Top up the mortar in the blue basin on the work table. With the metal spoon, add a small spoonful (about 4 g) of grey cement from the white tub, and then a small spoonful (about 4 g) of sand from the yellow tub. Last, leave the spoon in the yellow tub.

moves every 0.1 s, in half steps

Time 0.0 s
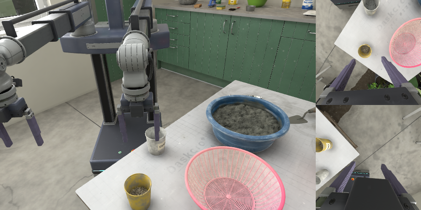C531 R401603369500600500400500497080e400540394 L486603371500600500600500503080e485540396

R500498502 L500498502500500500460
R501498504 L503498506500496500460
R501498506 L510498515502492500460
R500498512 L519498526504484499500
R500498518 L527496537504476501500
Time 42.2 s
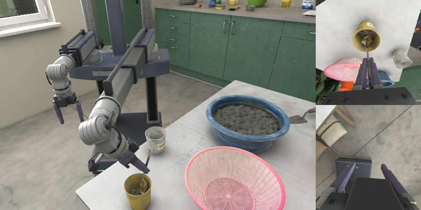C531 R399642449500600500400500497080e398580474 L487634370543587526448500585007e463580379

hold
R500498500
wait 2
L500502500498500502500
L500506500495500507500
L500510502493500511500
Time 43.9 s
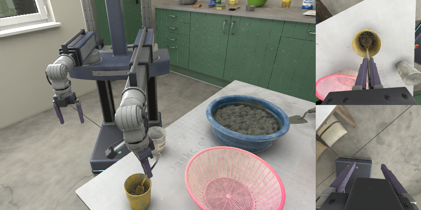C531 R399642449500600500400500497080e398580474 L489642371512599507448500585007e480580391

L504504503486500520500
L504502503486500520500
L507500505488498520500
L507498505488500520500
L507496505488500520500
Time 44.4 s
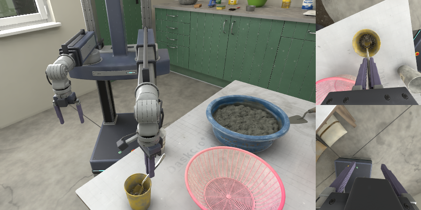C531 R399642449500600500400500497080e398580474 L490642372496600497448500585007e490580398

L509494505486500520500
L509492505486500520500
L509490507486500520500
L509488507488500520500
L509486507489500522500
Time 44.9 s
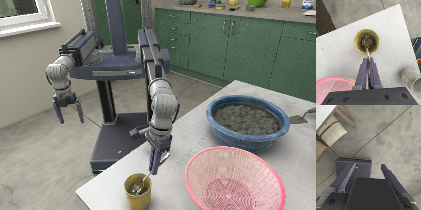C531 R399642449500600500400500497080e398580474 L492641374480597488448500585007e500580406

L511482507487500524500
L511478507483500526500
L511472509481500529500
L509466507482500531500
L507462507482500531500
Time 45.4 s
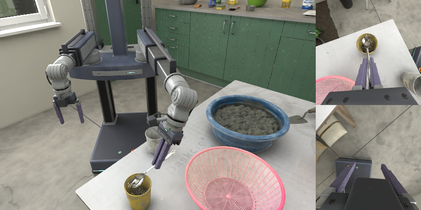C531 R399642449500600500400500497080e398580474 L495635375459588475448500585007e513580414

L507462505481500529500
L504464503483500524500
L502470502488500520500
L502478502492500513500
L500486502495500509500
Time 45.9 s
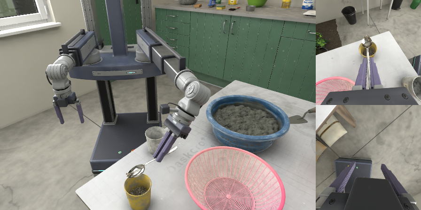C531 R399642449500600500400500497080e398580474 L496628376446578467448500585007e522580420

hold
L500496500
hold
hold
hold
R500496500 L500496500
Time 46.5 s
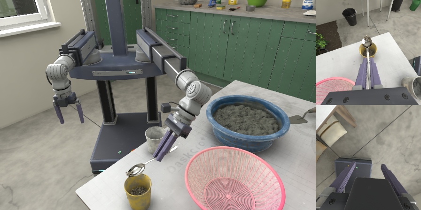C531 R399642449500600500400500497080e398580474 L496628376445577466448500585007e523580421

R500486500e500488500 L500486500e500488500
R500470500e500472500 L500470500e500472500
R500452502e500458500 L500450502e502458502
R500438502e500450500 L500436502e505450505
R500434502e500448500 L500434502e505448505
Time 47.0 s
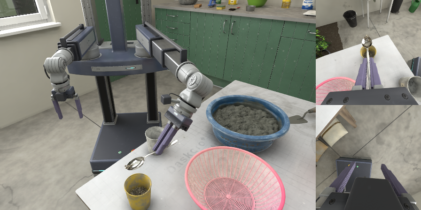C531 R399634449500600500400500497080e398573474 L496619376445576466448500585007e523573421

R500432500e500448500 L498434500e502448504
R498434500e500448500 L498438500e500448502
R498434500e500448500 L500438500e500448502
R498438500e500448500 L500444500e498448498
R500452500e500454500 L500458500e496454497
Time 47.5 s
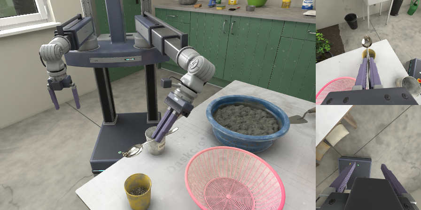C531 R399622449500600500400500497080e398560474 L496607376444576466448500585007e523560421

hold
hold
hold
L511498511
L525498521
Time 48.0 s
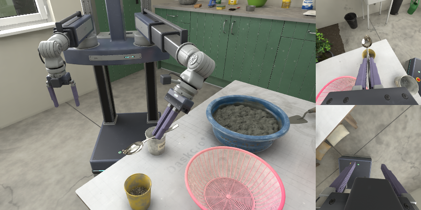C531 R399620449500600500400500497080e398557474 L497605377445577466448500585007e523557421

L547498534
L560498543
L578498555
L587498561
L593498567
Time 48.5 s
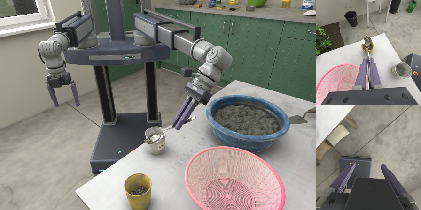C531 R399620449500600500400500497080e398557474 L514605388445577466448500585007e536557431

L593498567
L591498567
L591498567
L593498567
L593498567
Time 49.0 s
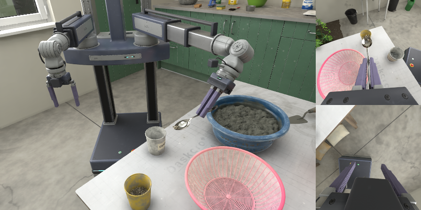C531 R399620449500600500400500497080e398557474 L536605404445576466448500585007e554557444

L593498567
L591498567
L593498567
L591498567
L591500565
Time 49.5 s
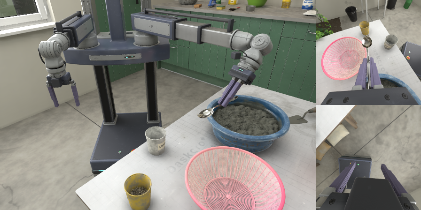C531 R399620449500600500400500497080e398557474 L558605419445576466448500585007e573557457

L591500565
L593502567502500498500
L593506567503500496500
L593510567505500493500
L593512567505500491500
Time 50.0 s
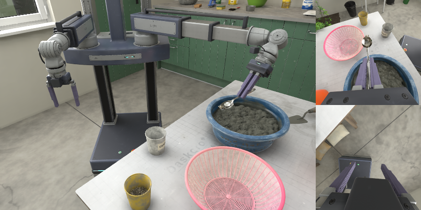C531 R399620449500600500400500497080e398557474 L580606435447579468448500585007e591557469

L595514566507500489500
L595518566508500487500
L594524569512500482500
L591528567513500476500
L580532560518500469500
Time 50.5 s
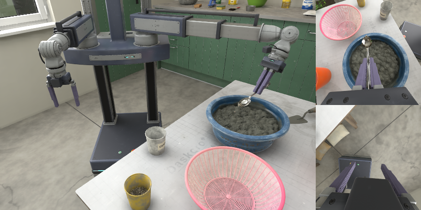C531 R399620449500600500400500497080e398557474 L602612450459587474448501585007e605557479

L564534546522500465500
L536532526523500463500
L509526509523500463500
L489520495523500463500
L481514490523500463500
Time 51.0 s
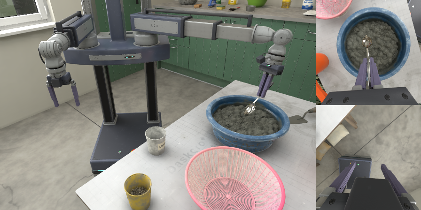C531 R399620449500600500400500497080e398557474 L608619455486599492448500585007e598557475

L476506487523500463500
L474500485523500461500
L474492483521500463500
L472486483521500463500
L469480482523500463500
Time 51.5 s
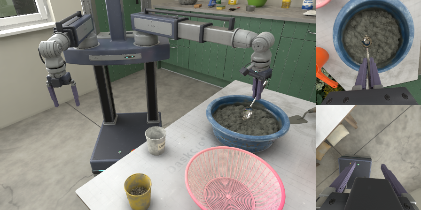C531 R399620449500600500400500497080e398557474 L602618451517598510448500585007e576557464

L469474482523500463500
L472470483520500467500
L476470485517500472500
L480472488513500476500
L485478492510500483500
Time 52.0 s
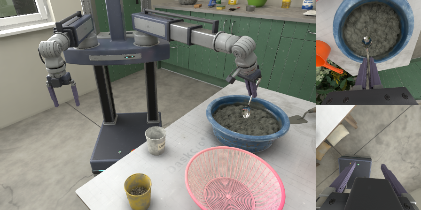C531 R399620449500600500400500497080e398557474 L596612447540589524448501585007e557557453

L489484495507500491500
L494492497503500496500
hold
hold
L487498492
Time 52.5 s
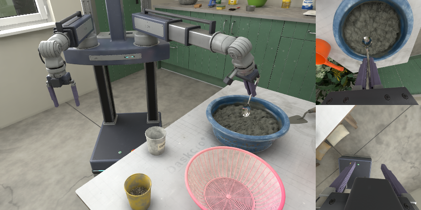C531 R399620449500600500400500497080e398557474 L595611447543587526448500585007e554557451

L471498481
L449498466
L434500454498500502500
L416502442499500504500
L405504434497500506500
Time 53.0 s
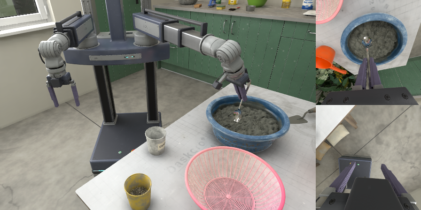C531 R399620449500600500400500497080e398557474 L581612437542587525448500585007e544557445

L400504430497500506500
L398504428497500506500
L398506428497500506500
L398506428495500507500
L398506428495500509500
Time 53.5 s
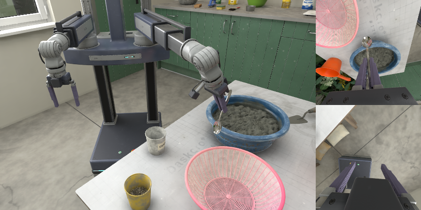C531 R399620449500600500400500497080e398557474 L557613420537590522448500585007e527557431

L398506428495500509500
L398506426495500509500
L398506428493500509500
L398506426493500509500
L398506428493500511500
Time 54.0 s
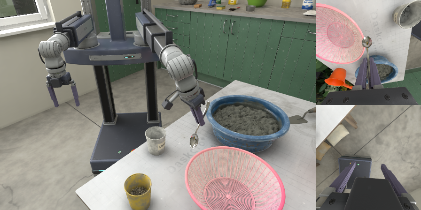C531 R399620449500600500400500497080e398557474 L533615403531593519448501585007e510557418

L398506428493500511500
L398506428493500511500
L400506426493500511500
L400506426493500511500
L400506428493500511500
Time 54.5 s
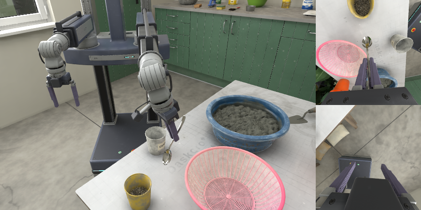C531 R399620449500600500400500497080e398557474 L509617386524596514448500585007e494557404

L398504430493500511500
L405504434493500511500
L418504442493500511500
L436502456495500509500
L454500470495500507500
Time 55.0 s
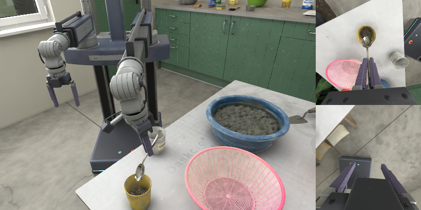C531 R399620449500600500400500497080e398557474 L490619372516598510448500585007e481557392

L473498481
L487498492498500502500
L496498497
hold
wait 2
R500502502 L500500502
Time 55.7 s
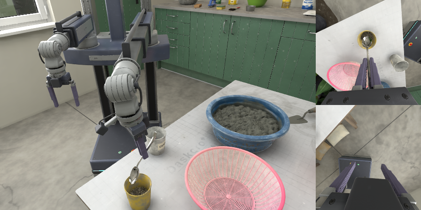C531 R399620449500600500400500497080e398557474 L487619370515598509448500585007e478557390

R500512502e500514500 L500512502e500514500
R500530502e500530500 L500528500e500530500
R500546500e500544500 L500546500e502544502
R500560500e500552500 L500560500e504552501
R500562500e500552500 L500562502e504552503
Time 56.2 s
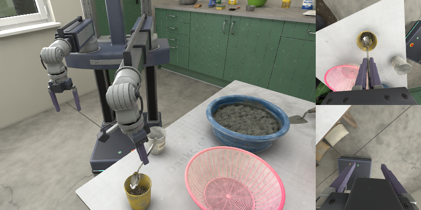C531 R399627449500600500400500497080e398564474 L487626370515599509448500585007e478564390

R500562500e500552500 L500560502e502552502
R500562500e500552500 L500562500e502552502
R500562500e500552500 L500562500e502552500
R500562502e500552500 L500562500e502552500
R500558502e500552500 L500556502e500552500
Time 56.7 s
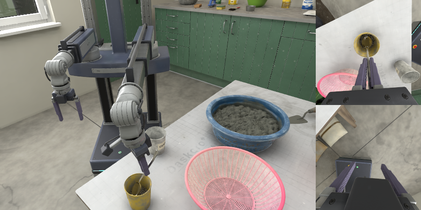C531 R399639449500600500400500497080e398577474 L487639370514599508448500585007e479577390

R500546502e500548500 L500544502e498548498
R500528500e500530500 L500526500e498530498
L500508500
hold
hold
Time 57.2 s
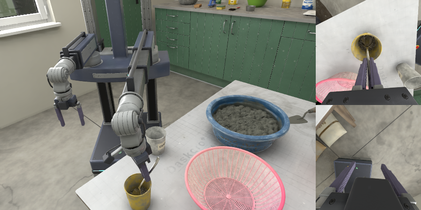C531 R399646449500600500400500497080e398583474 L487645371515598509448500585007e478583390

hold
hold
L500498500500500500520
hold
hold
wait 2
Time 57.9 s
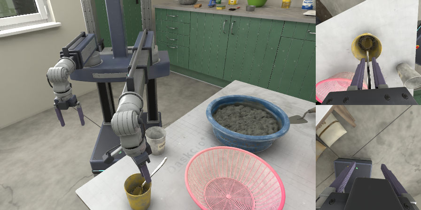C531 R399646449500600500400500497080e398583474 L487645370515598509448500585024e478583390

hold
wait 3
R500492502 L500492502
R500482502e500484500 L500482502e500484502
R500468502e500470500 L500466502e500470502
R500452500e500458500 L500452500e500458500
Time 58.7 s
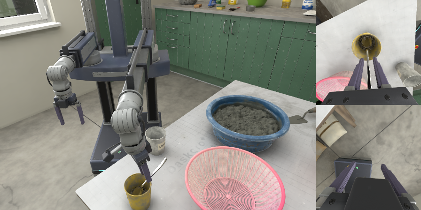C531 R399643449500600500400500497080e398580474 L487642371515598509448500585027e478580390

R500440500e500450500 L500440500e498450498
R500432500e500448500 L500432500e496448497
R500432500e500448500 L500432500e496448499
R500434500e500448500 L500436500e498448500
R500434502e500450500 L500434502e500450500
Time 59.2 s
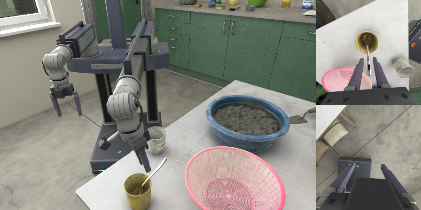C531 R399631449500600500400500497080e398568474 L487630370516598510448500585027e478568390

R500432502e500450500 L500434502e498450500
R500432502e500448500 L500432502e498448500
R500432500e500448500 L500434500e498448500
R500432500e500448500 L500434500e500448500
R500434500e500448500 L500434500e500448500
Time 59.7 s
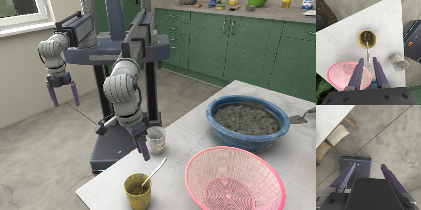C531 R399618449500600500400500497080e398555474 L487617370516598510448500585027e478555390

R500436500e500448500 L500436502e500448502
R500444502e500448500 L500444502e502448504
R500458502e500460500 L500458502e504460503
R500476502
R500494500 L500494500
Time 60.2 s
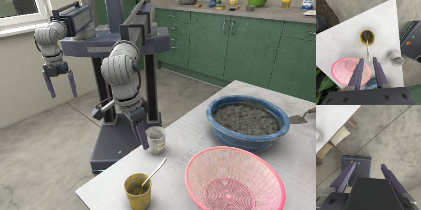C531 R399608449500600500400500497080e398545474 L487607371515598509448500585027e478545390

hold
hold
hold
hold
hold
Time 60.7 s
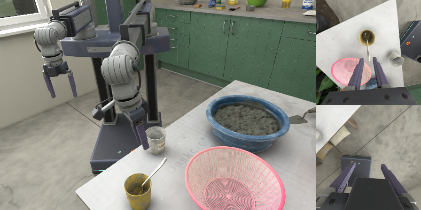C531 R399608449500600500400500497080e398545474 L487607371515598509448500585027e478545390

hold
hold
hold
hold
hold
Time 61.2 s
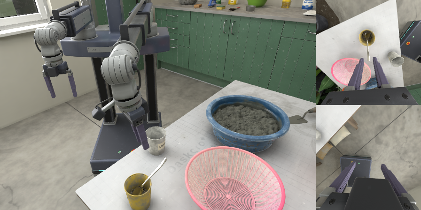C531 R399608449500600500400500497080e398545474 L487607371515598509448500585027e478545390

done
